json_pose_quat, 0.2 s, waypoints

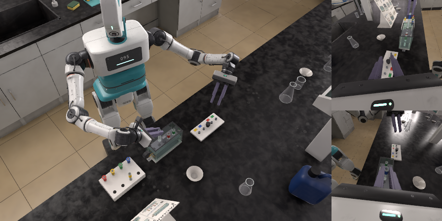R 546 -1 202, -19 77 -61, 97 24 0, 15. L 509 370 187, 48 -66 -57, -81 -59 0, 28. Base. Camera 1233 -341 1357, -54 30 -79, 47 88 1
{"right": {"position": [0.546, -0.001, 0.202], "rotation": [0.348, -0.554, -0.707, -0.270], "gripper": 0.015}, "left": {"position": [0.509, 0.370, 0.187], "rotation": [0.211, 0.789, -0.403, 0.412], "gripper": 0.028}, "base": [0.000, 0.000, 0.000]}

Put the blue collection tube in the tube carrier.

{"right": {"position": [0.546, -0.002, 0.183], "gripper": 0.000}}
